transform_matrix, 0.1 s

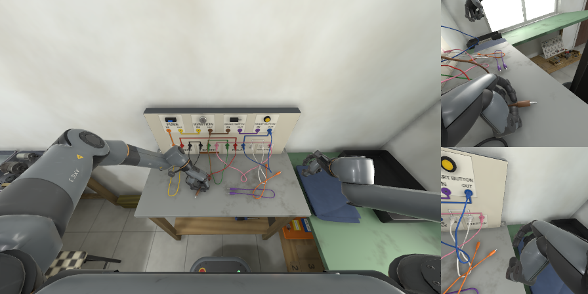R 471 -353 167, 13 35 -93, 81 -57 -10, 11, tips 17 27 108, 26 65 109, 6 44 75, -13 40 66. L 453 107 -3, -36 3 -93, 3 100 2, 2, tips 19 -33 106, 25 -60 109, 6 -44 74, -13 -40 66. Base. Head 0 49. Camera 127 0 699, 66 0 -75, 0 -100 0
right matrix: 0.567 0.813 0.129 0.471 0.741 -0.572 0.351 -0.353 0.359 -0.104 -0.927 0.167; gripper: 0.011; thumb: 0.017 0.027 0.108; index: 0.026 0.065 0.109; middle: 0.006 0.044 0.075; ring: -0.013 0.040 0.066
left matrix: -0.932 0.031 -0.360 0.453 0.022 0.999 0.028 0.107 0.361 0.018 -0.932 -0.003; gripper: 0.002; thumb: 0.019 -0.033 0.106; index: 0.025 -0.060 0.109; middle: 0.006 -0.044 0.074; ring: -0.013 -0.040 0.066
base: 0.000 0.000 0.000
head: 0.002 0.850

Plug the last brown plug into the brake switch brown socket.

right matrix: 0.568 0.813 0.128 0.472 0.741 -0.572 0.351 -0.353 0.359 -0.104 -0.928 0.167
left matrix: -0.931 0.033 -0.363 0.453 0.025 0.999 0.027 0.107 0.363 0.016 -0.931 -0.006; gripper: 0.006; thumb: 0.016 -0.030 0.109; index: 0.025 -0.061 0.109; middle: 0.006 -0.044 0.075
head: 0.004 0.851
